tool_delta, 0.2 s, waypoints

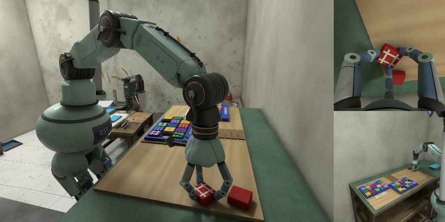R 77 330 395, -1 100 0, 85 0 53, 51, tips 0 -31 146, 30 16 147, -30 16 146. Base. Camera 366, -1 29 96, 100 5 0

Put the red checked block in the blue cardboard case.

R500500498500500500482t500514495i479490491m521489491
